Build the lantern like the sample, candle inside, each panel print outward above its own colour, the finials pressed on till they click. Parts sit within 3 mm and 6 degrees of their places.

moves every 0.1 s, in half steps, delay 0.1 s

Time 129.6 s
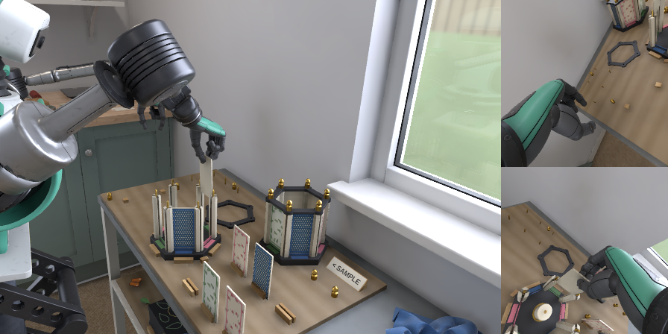C523 R476599492497600504572499569000t516541623i521556624m504554623r490540566l479539560e468524393 L420602576500600500400500499020t515478624i515428625m506457574r491460566l478461559e321566546

R502576501e512528524
R498578499e509526527
R498570499e510528524
R498552499e508522517
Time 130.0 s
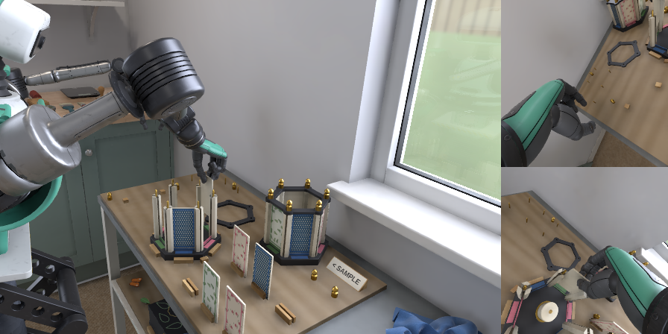C523 R476615492495600503572501569000t516541623i521556624m504554623r490540566l479539560e470530397 L420602576500600500400500499020t515478624i515428625m506457574r491460566l478461559e321566546

R500536500
R500522500
R500510500
hold
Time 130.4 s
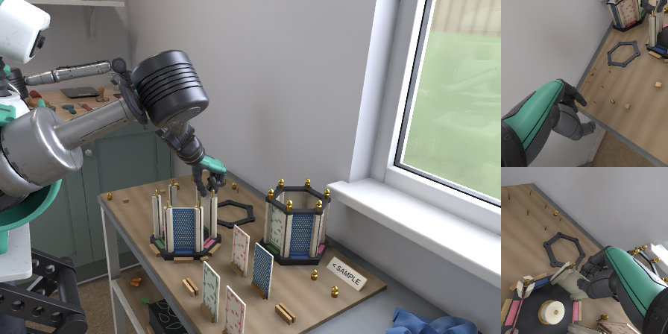C523 R476624492495600503572501569000t516541623i521556624m504554623r490540566l479539560e472534400 L420602576500600500400500499020t515478624i515428625m506457574r491460566l478461559e321566546

hold
R498500499t501507497i500496498m500497499
Rt500502500i500499500m500499500
Rt500499500i500501500m500501500
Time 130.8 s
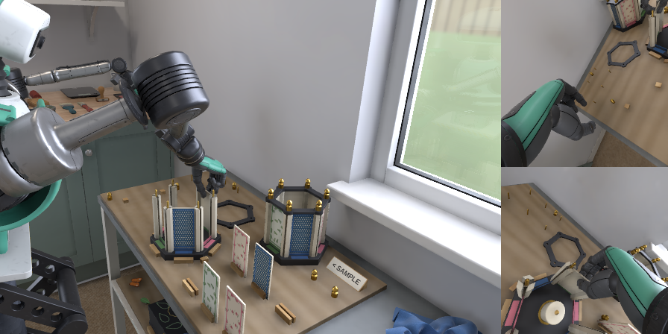C523 R476624492495600503572501569000t516541623i521556624m504554623r490540566l479539560e472534400 L420602576500600500400500499020t515478624i515428625m506457574r491460566l478461559e321566546

Rt500499500i500501500m500501500
Rt500498500i500502500m500502500
Rt500498500i500502500m500503500
Rt500492500i500506500m500506500
Rt500490500i501508501m501508501
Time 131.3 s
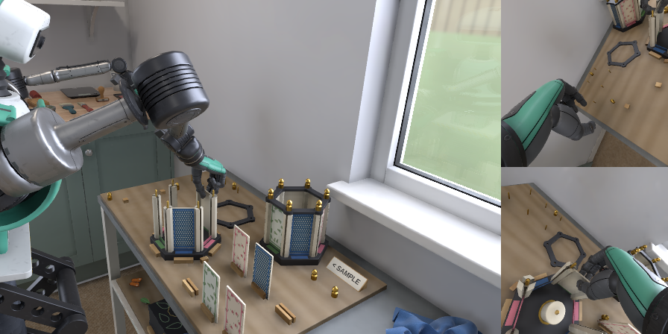C523 R476624492495600503572501569003t516539624i521559624m504556623r490540566l479539560e472534400 L420602576500600500400500499020t515478624i515428625m506457574r491460566l478461559e321566546

Rt500491500i502507501m501507501
Rt499494500i502503501m501505501
Rt499497501m501503501
hold
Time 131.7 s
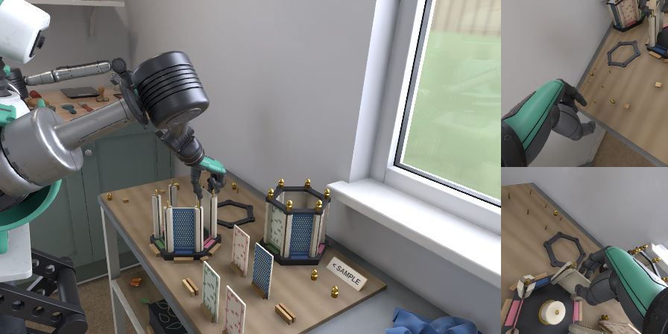C523 R476624492495600503572501569021t516529624i523566625m505565624r490540566l479539560e472534400 L420602576500600500400500499020t515478624i515428625m506457574r491460566l478461559e321566546

R501498498
R501492498
R501482498
R504466495
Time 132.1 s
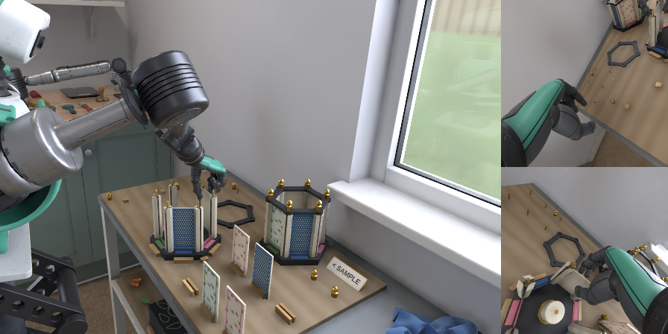C523 R476622492495600503572501569023t515528625i523566625m506566625r490540566l479539560e472534400 L420602576500600500400500499020t515478624i515428625m506457574r491460566l478461559e321566546

R510454486
R521450471498500499500e493472459
R533456451e495476444
R545472432499502498500e506498423
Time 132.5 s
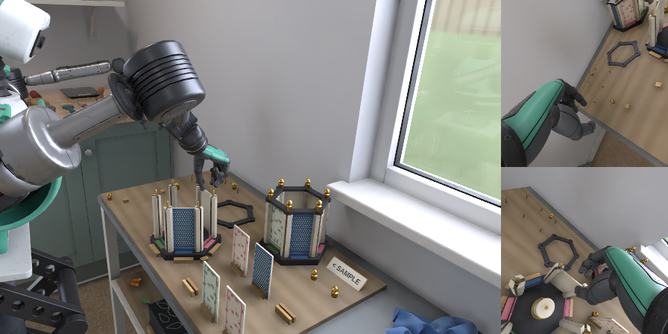C523 R480613486496600503572501569023t515528625i523566625m506566625r490540566l479539560e471529391 L420602576500600500400500499020t515478624i515428625m506457574r491460566l478461559e321566546

R553490417497502497500e516528409
R557508412497502497500e519550399
R558518413497502497500e513558404
R558524415497502497500e505558412
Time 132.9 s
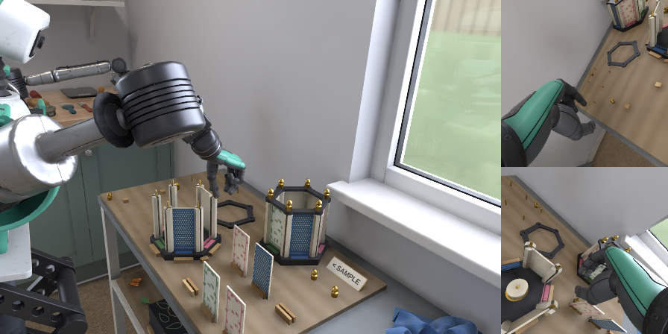C523 R490613471497600502573501568023t515528625i523566625m506566625r490540566l479539560e473534376 L420602576500600500400500499020t515478624i515428625m506457574r491460566l478461559e321566546

R552526421497502497500e497552422
R539530436e495546438
R530530454499502498500e495534459
R518526474
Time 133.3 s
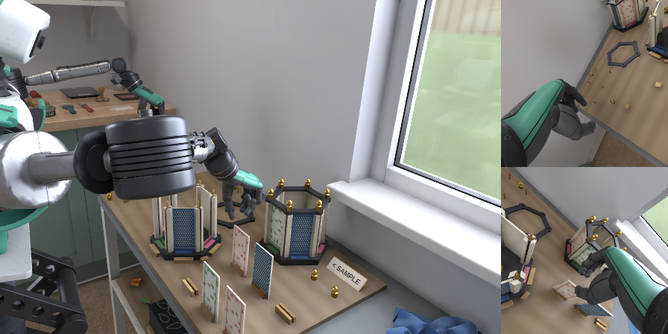C523 R499619456499600500574501568023t515528625i523566625m506566625r490540566l479539560e473545359 L420601576500600500400500499020t515478624i515428625m506457574r491460566l478461559e321566546

R507520490498500499500
hold
hold
hold
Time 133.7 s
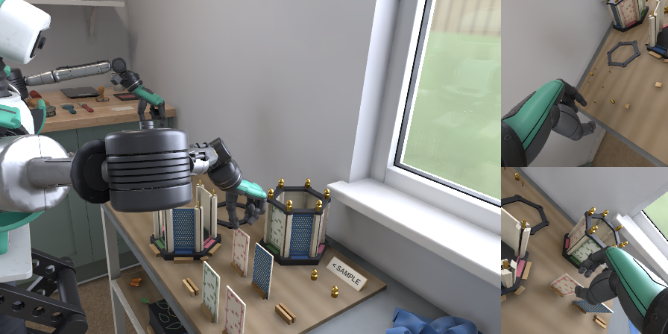C523 R501622454499600499574501568023t515528625i523566625m506566625r490540566l479539560e473548357 L420602576500600500400500499020t515478624i515428625m506457574r491460566l478461559e321566546

hold
R498518499503500497500t500505499i501496500m500496500
R496536501506500493500
R494542500506500493500t500504500i500496500m500496500
R496534499t501504500i499500500m500499500r500500499l500500499
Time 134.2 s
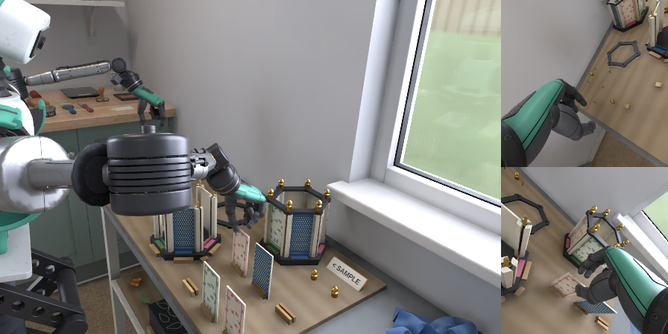C523 R500627454502600502574497567016t515531624i524563625m506563625r490540566l479539560e474552357 L420602576500600500400500499020t515478624i515428625m506457574r491460566l478461559e321566546

R498518499t500500501i500499500m500499500r500500499l501500500
R500506500t500502499i500498500m500498500l500500499
Rt500499500i500499500m500499500r500500501l500500501
hold
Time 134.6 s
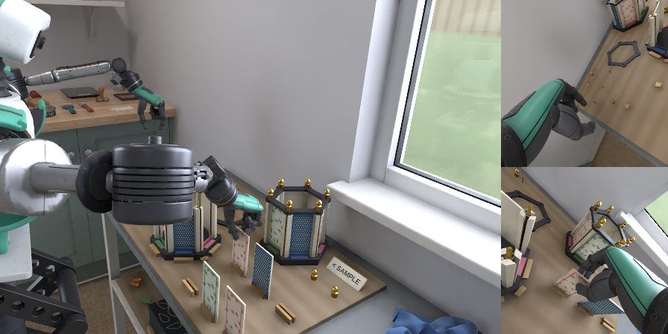C523 R500631454503600503574496567012t515533624i524561625m506561625r490540566l479539559e474553357 L420602576500600500400500499020t515478624i515428625m506457574r491460566l478461559e321566546

Rt500503501i498498500m499497500
Rt501508499i498494498
Rt501509498m499497500r500500499l500500499
Rt502511497i499494498m499496499
Rt501510497i499494498m499496499
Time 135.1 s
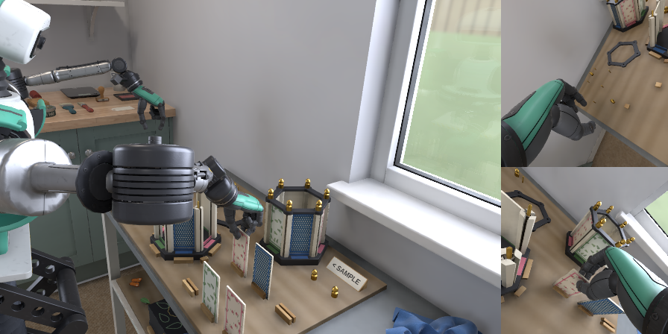C523 R500631454503600503574496567003t516539624i522556624m505558625r490540567l478539560e474553357 L420602576500600500400500499020t515478624i515428625m506457574r491460566l478461559e321566546

Rt501510497m499496499
Rt501512495m500497499
Rm500496499
Rt501511496
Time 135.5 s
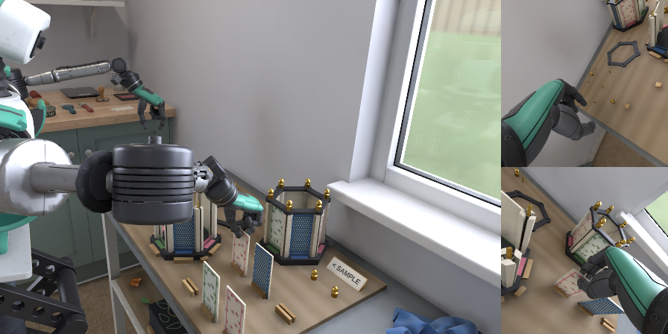C523 R500631454503600503574496567000t516542623i521557624m504555625r490540566l478539559e474553357 L420602576500600500400500499020t515478624i515428625m506457574r491460566l478461559e321566546

hold
Rm501495497
hold
hold
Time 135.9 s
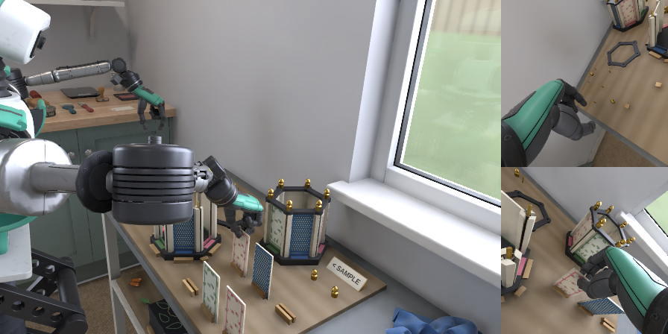C523 R500631454503600503574496567000t516542623i521556624m504554624r490540566l478539559e474553357 L420602576500600500400500499020t515478624i515428625m506457574r491460566l478461559e321566546

R500490500
R500480500
R499464502500498500500e495482494
R497450503500492500500e490476491
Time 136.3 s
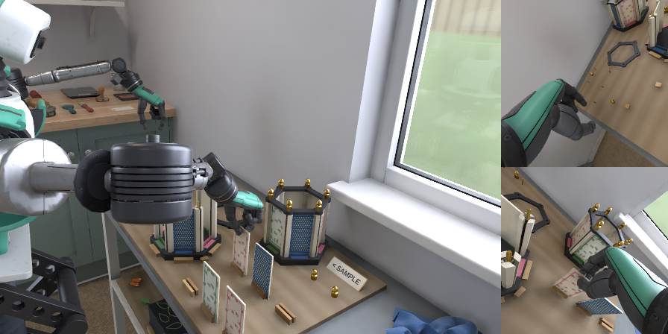C523 R500628454503600503574496567000t516542623i521556624m505554624r490540566l478539559e474552356 L420602576500600500400500499020t515478624i515428625m506457574r491460566l478461559e321566546

R491436508500478500500e487472486
R484434512500462500500
R482432518498448499500
R479434521498440501500
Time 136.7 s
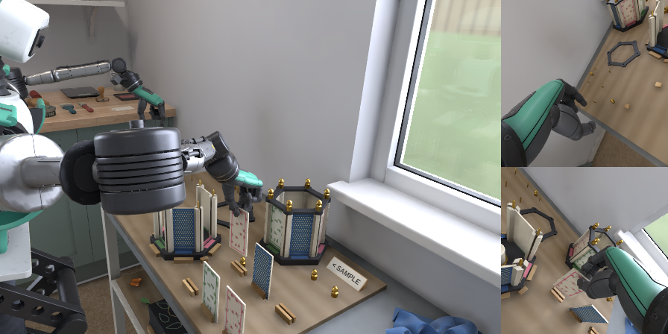C523 R498615456503600503559496581000t516542623i521556624m505554624r490540566l478539559e472547354 L420602576500600500400500499020t515478624i515428625m506457574r491460566l478461559e321566546

R476432524499434502500
R474432526500432500500
R474434526500430500500
R472438525499430502500
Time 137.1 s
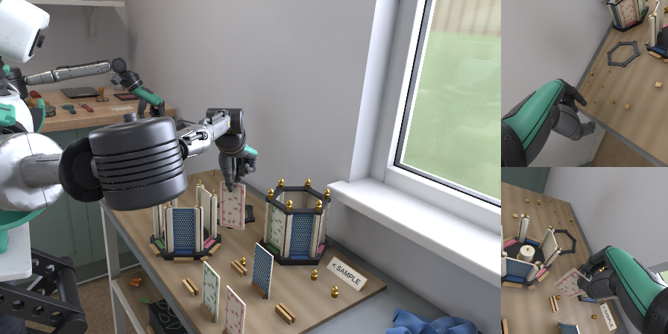C523 R492599462501600504509496600000t516542623i521556624m505554624r490540566l478539559e472545355 L420602576500600500400500499020t515478624i515428625m506457574r491460566l478461559e321566546

R472444525499432502500e518504545
R474452526499432502500e519500556
R473460528499432502500e519500564
R473468528499432502500e517502570
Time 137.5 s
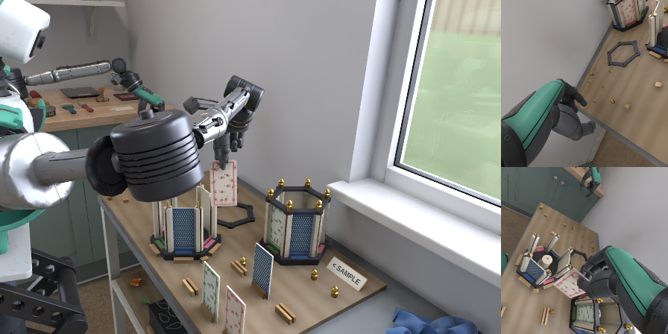C523 R487589466498600504466496594000t516542623i521556624m505554624r490540566l478539559e475546363 L420602576500600500400500499020t515478624i515428625m506457574r491460566l478461559e321566546

R472480525498432501500e518506576
R474486526498432499500e512504582
R474492526500432500500e507502585
R474498524500434500500
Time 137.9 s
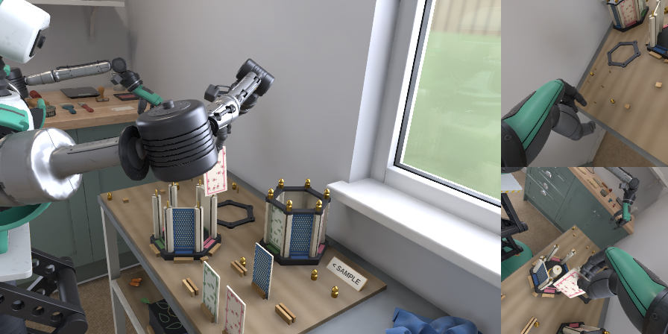C523 R482585472497600502425496566000t516542623i521556624m505554624r490540566l478539559e478546379 L420602576500600500400500499020t515478624i515428625m506457574r491460566l478461559e321566546

R477502521500444500500
R483506516500456500500
R489510509498474499500
R494510505498488499500
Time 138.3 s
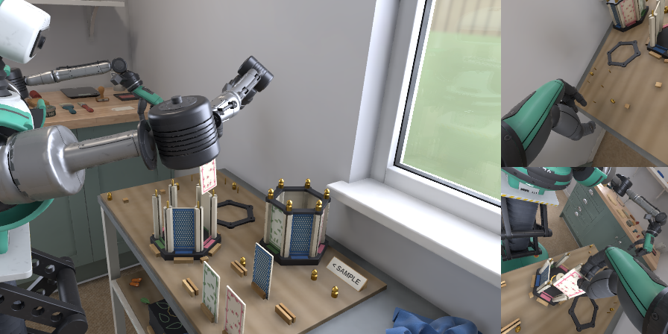C523 R478586476496600501406496534000t516542623i521556624m505554624r490540566l478539559e478548394 L420602576500600500400500499020t515478624i515428625m506457574r491460566l478461559e321566546

R498506501500496500500
hold
R500498500500500500500
hold
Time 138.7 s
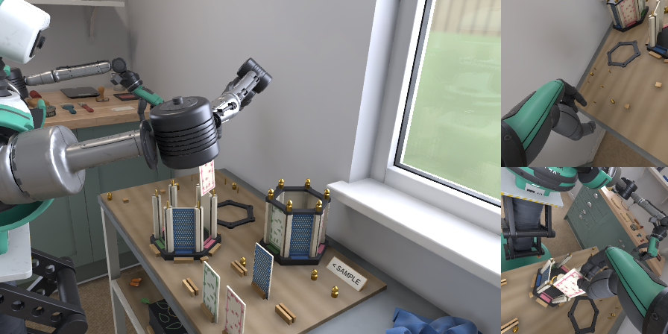C523 R477587476496600500405496531000t516542623i521556624m505554624r490540566l478539559e478549396 L420602576500600500400500499020t515478624i515428625m506457574r491460566l478461559e321566546

R500500500
R498502499500498500500
R496504499498494501500
R496512501498494501500
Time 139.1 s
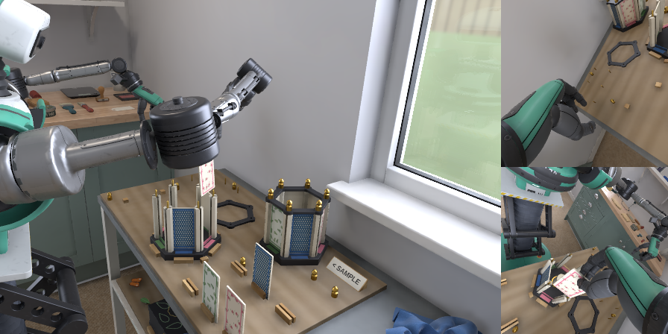C523 R477587476496600500405496530000t516542623i521556624m505554624r490540566l478539559e478549396 L420602576500600500400500499020t515478624i515428625m506457574r491460566l478461559e321566546

R496518501498494501500
R496524501
R498526499e501504498
R501524498
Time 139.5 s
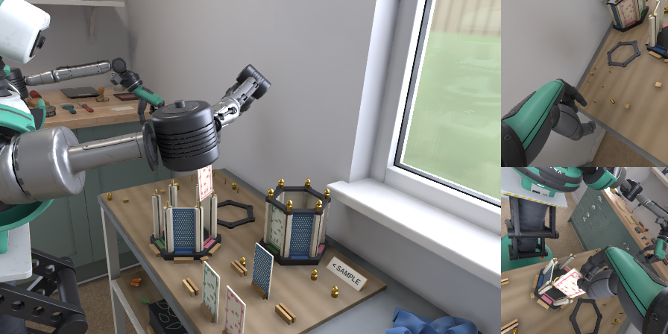C523 R476591477495600498404496526000t516542623i521556624m505554624r490540566l478539559e478551398 L420602576500600500400500499020t515478624i515428625m506457574r491460566l478461559e321566546

R501518498
R500514500
R500508500
hold
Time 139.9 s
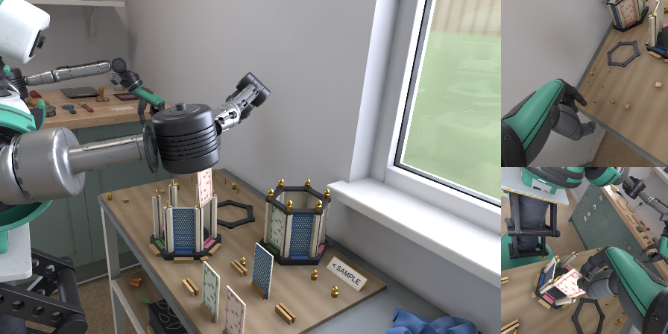C523 R476595476495600498404496526000t516542623i521556624m505554624r490540566l478539559e478552398 L420602576500600500400500499020t515478624i515428625m506457574r491460566l478461559e321566546

hold
hold
R502506499501500502500
R505518497503500505500
R507536498504500507500
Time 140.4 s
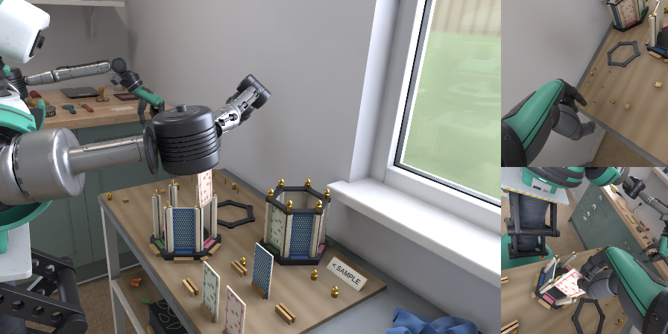C523 R477596476494600498404494526000t516542623i521556624m505554624r490540566l478539559e478553397 L420602576500600500400500499020t515478624i515428625m506457574r491460566l478461559e321566546

R507552498
R505568497501500504500e502530499
R502576499501500502500e502530501
R500576500e501530502
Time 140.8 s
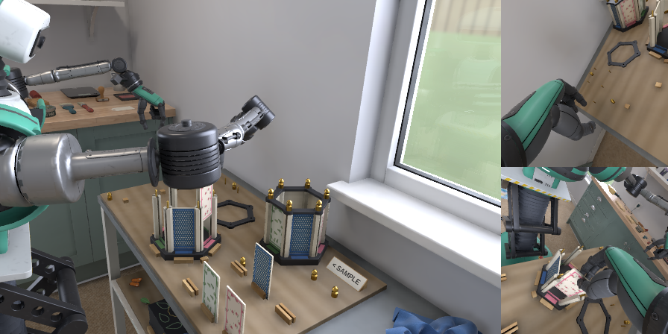C523 R478610476490599500404490526000t516542623i521556624m505554624r490540566l478539559e479560397 L420602576500600500400500499020t515478624i515428625m506457574r491460566l478461559e321566546

R500570500
R500554500
R500536500
R500520500
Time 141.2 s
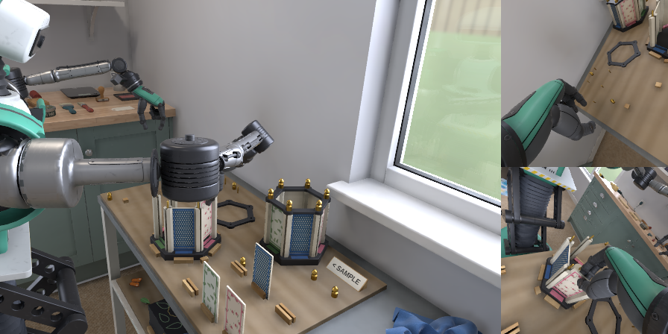C523 R478622476490599500404490526000t516542623i521556624m505554624r490540566l478539559e479565398 L420602576500600500400500499020t515478624i515428625m506457574r491460566l478461559e321566546

R498510499
hold
hold
hold
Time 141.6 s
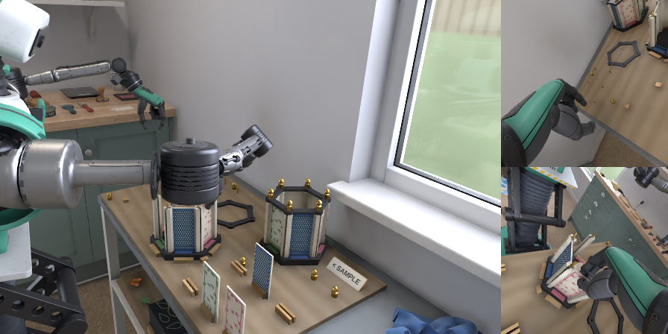C523 R478624476490599501404490526000t516542623i521557624m505554624r490540566l478539559e479566398 L420602576500600500400500499020t515478624i515428625m506457574r491460566l478461559e321566546

Rt500505498i500497499m500499500
Rt500499500i500499500m500499500
Ri500501500m500501500
Rt500499500i500502500m500502500
Rt500499500i500503500m500503500
Rt500497500i500503500m500503500
Rt500489500i500508500m500508500
Rt499489501i501507501m501508501
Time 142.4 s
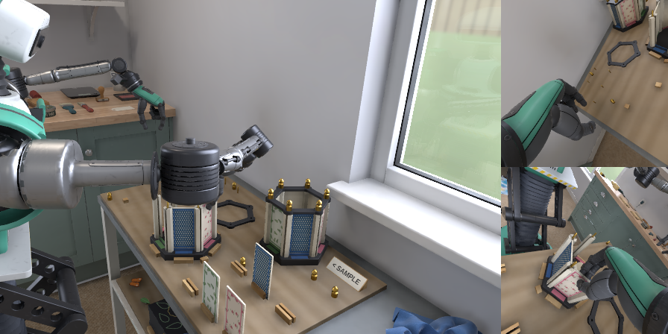C523 R478624476490599500404490526004t516539623i521560624m505557624r490540566l478539559e479566398 L420602576500600500400500499020t515478624i515428625m506457574r491460566l478461559e321566546

Rt499491501i502505501m501507501
Ri502501501
Rm501502500
Rt500499500i501500500
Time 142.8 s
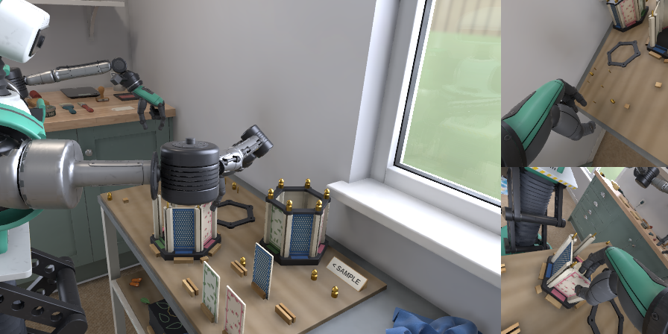C523 R478624476490599500404490526022t515528624i523566625m506566625r490540566l478539559e479566398 L420602576500600500400500499020t515478624i515428625m506457574r491460566l478461559e321566546

R500494500
R500484500
R502470494500496500500
R502454486500494500500
R504448470500486500500e503470484
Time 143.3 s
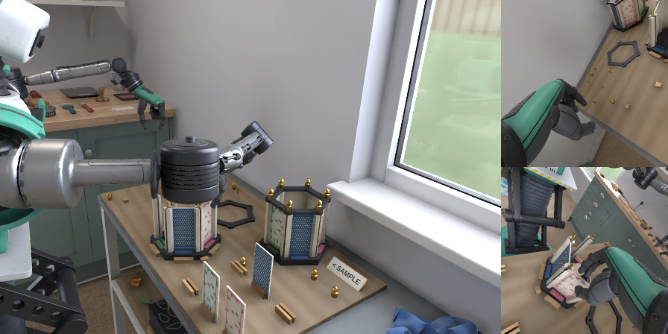C523 R478621476490599500404490525023t515528624i524566625m506566625r490540566l478539559e479565397 L420602576500600500400500499020t515478624i515428625m506457574r491460566l478461559e321566546

R507450446501474498500
R511466424501464498500
R514486406500456500500
R516504394500450500500e502496449
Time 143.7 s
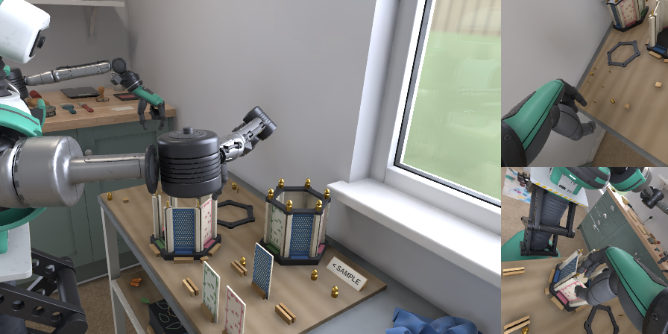C523 R479611465491600500401491509023t515528624i524566625m506566625r490540566l478539559e480560392 L420602576500600500400500499020t515478624i515428625m506457574r491460566l478461559e321566546

R517514390500446500500e500496448
R517516390498446499500e498496448
R517518390498448499500
R516520392501448498500e493494438
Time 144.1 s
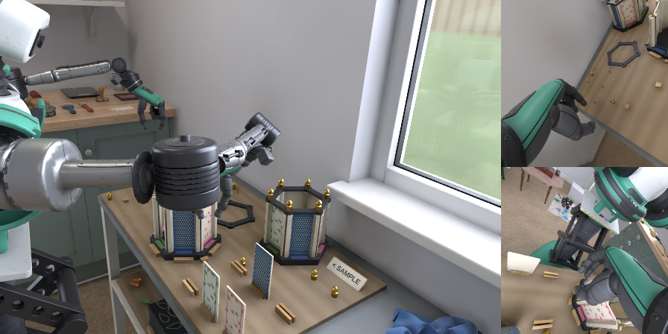C523 R483613440492600497406491468023t515528624i524566625m506566625r490540566l478539559e480560377 L420602576500600500400500499020t515478624i515428625m506457574r491460566l478461559e321566546

R516522394501448498500e489474443
R514524408498454499500e489474453
R510528428498466501500e490490462
R507530454498478501500
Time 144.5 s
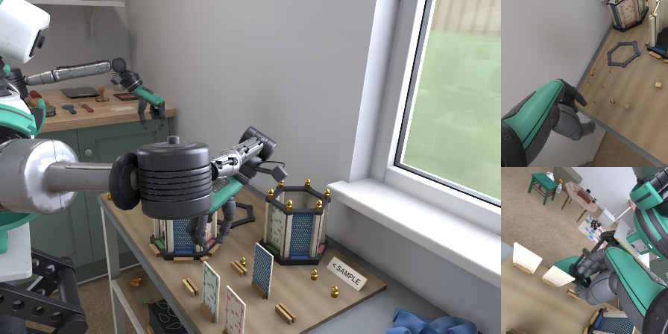C523 R486618420493600496422492438023t515528624i524566625m506566625r490540566l478539559e478556366 L420602576500600500400500499020t515478624i515428625m506457574r491460566l478461559e321566546

R505524476498488499500
R502516492
hold
hold
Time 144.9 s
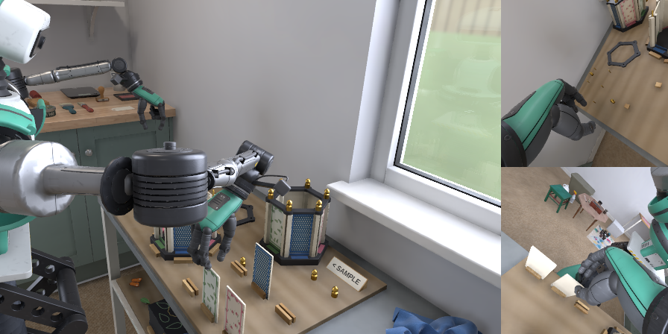C523 R487622415493600495427492432023t515528624i524566625m506566625r490540566l478539559e478557365 L420602576500600500400500499020t515478624i515428625m506457574r491460566l478461559e321566546

hold
R496518499503500497500t500504500i500496500m500495500
R494534500506500493500
R494538498i500496500
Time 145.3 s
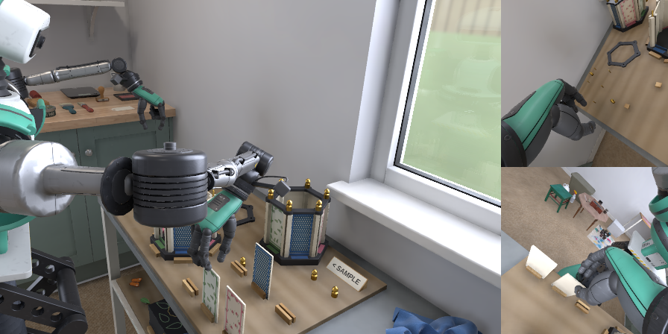C523 R486625416495600496427494432020t515529624i524565625m506564625r490540566l478539559e477559364 L420602576500600500400500499020t515478624i515428625m506457574r491460566l478461559e321566546

R498530499t500504499m500499499
R500518500501502498500t500501500m500499500
Rt500503499i500499499m500498499
Rt500507498i499497499m500496499r500500498l501500498
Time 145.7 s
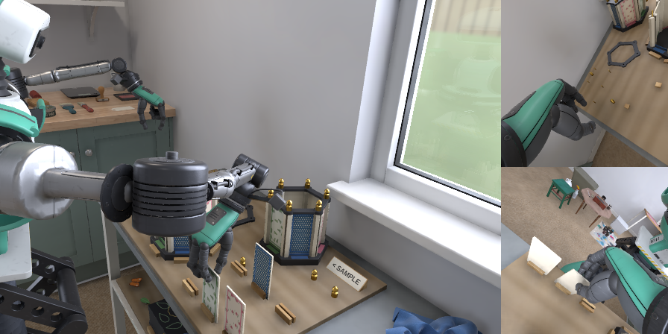C523 R486630416497600497426496433014t515533624i524562625m506561625r490540566l478539559e478560364 L420602576500600500400500499020t515478624i515428625m506457574r491460566l478461559e321566546

Rt500499500i500501500m500501500r500500501l501500500
Rt500503501i498498500m499496500r500500501
Rt500505500i498495499r500500501
Ri498495498
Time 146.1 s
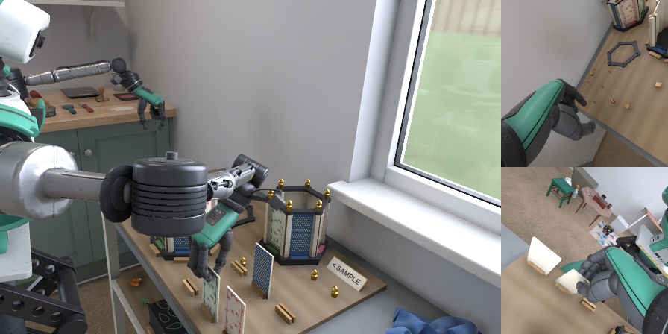C523 R486630416497600497426496433010t515535624i523561625m506560624r490540566l479539559e477560364 L420602576500600500400500499020t515478624i515428625m506457574r491460566l478461559e321566546

Rt501509497i499494498m499495498
Rt502509497i499494498m499495498
Rt502510497i500495498
Rt501509497m500495498
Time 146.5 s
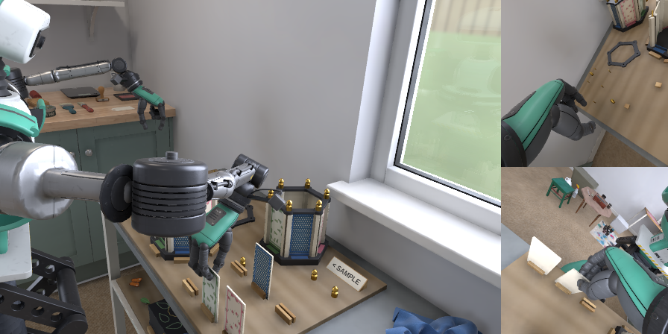C523 R486630416497600497426496433000t516541623i521556623m505555624r490540566l479539559e477560364 L420602576500600500400500499020t515478624i515428625m506457574r491460566l478461559e321566546

Rm500495497
hold
Ri499495498m500495497
Rt501509497m500495497
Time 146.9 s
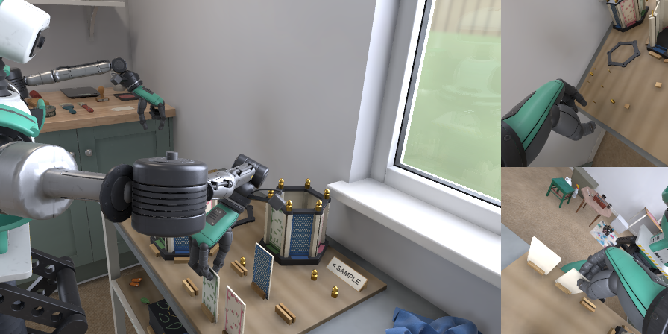C523 R486630416497600497426496433000t516541623i521556623m504554623r490540566l479539559e477560364 L420602576500600500400500499020t515478624i515428625m506457574r491460566l478461559e321566546

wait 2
R498492499
R498482499
R498468501e498482499
R496456507
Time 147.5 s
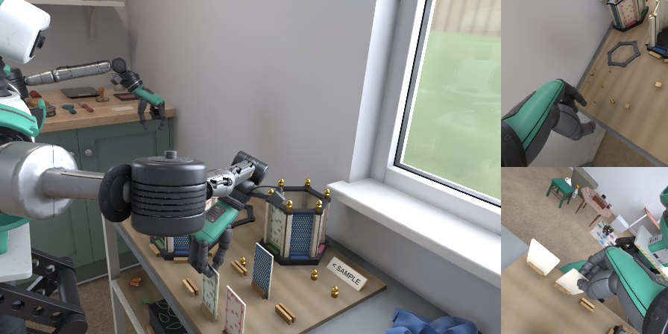C523 R486628416497600497426496433000t516541623i521556623m503554623r490540566l479539559e477560363 L420602576500600500400500499020t515478624i515428625m506457574r491460566l478461559e321566546

R488444521
R477438535
R467434551e505468535
R459436563e503454547
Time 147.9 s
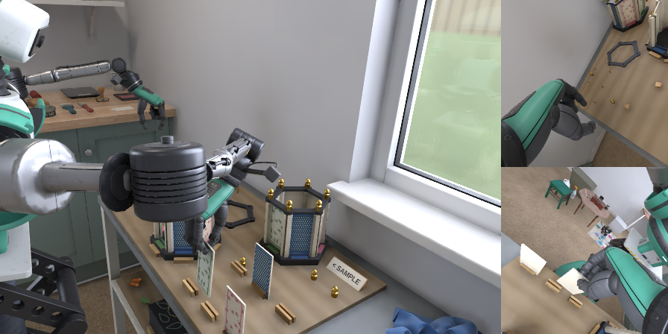C523 R481614423497600497426496433000t516541623i521556623m504553623r490540566l479539559e478553367 L420602576500600500400500499020t515478624i515428625m506457574r491460566l478461559e321566546

R455438570499500502500e502454557
R454436572e498460558
R452438572
R452436572
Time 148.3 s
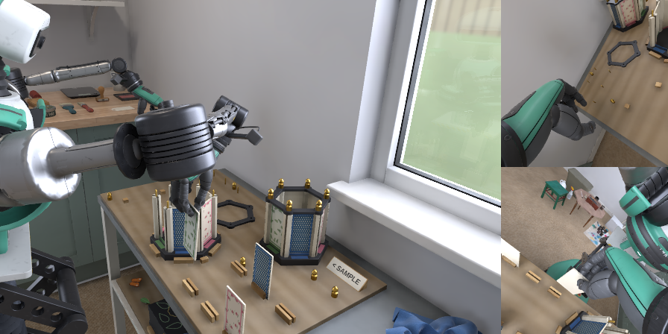C523 R473603436497600497426496433000t516541623i521556623m504553623r490540566l479539559e478546376 L420602576500600500400500499020t515478624i515428625m506457574r491460566l478461559e321566546

R455438570e492474562
R455438570e487470565
R452446574e485476566
R449456577501500502500e481480572
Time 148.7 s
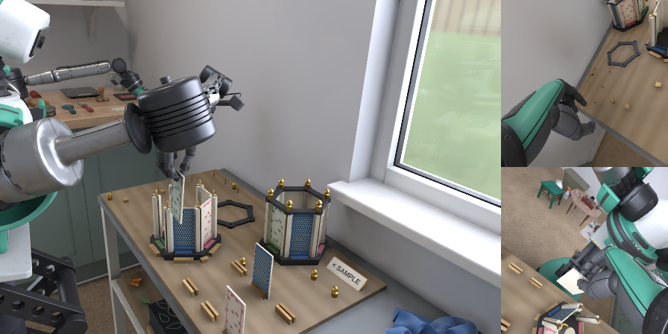C523 R464590451497600497426496433000t516541623i521556623m504553623r490540566l479539559e476540390 L420602576500600500400500499020t515478624i515428625m506457574r491460566l478461559e321566546

R448472579e478486577
R448484579e476494576
R455498568e481508567
R466506553
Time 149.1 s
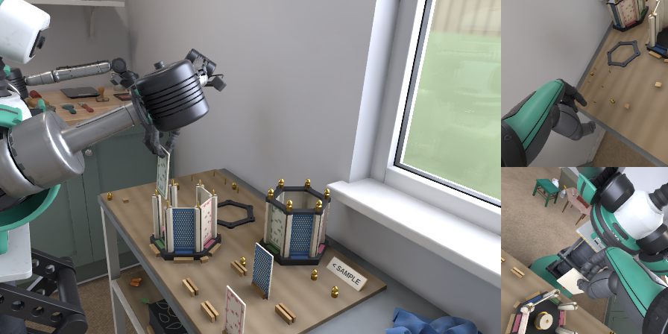C523 R453584467496600497426495433000t516541623i521556623m504553623r490540566l479539559e471537406 L420602576500600500400500499020t515478624i515428625m506457574r491460566l478461559e321566546

R479510531
R490510514
hold
hold
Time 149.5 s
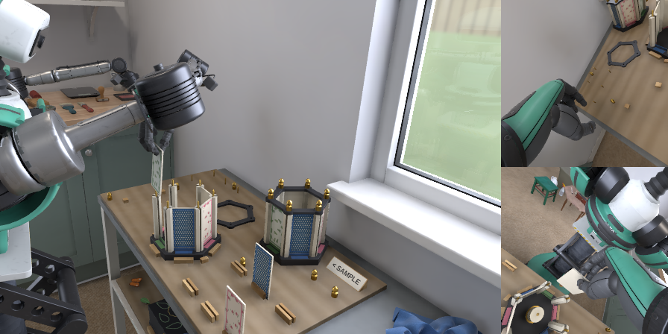C523 R449586473497600497426495433000t516541623i521556623m504553623r490540566l479539559e469540414 L420602576500600500400500499020t515478624i515428625m506457574r491460566l478461559e321566546

hold
hold
R503500503499496498500
R505502506497494497500
R505508510495492494500
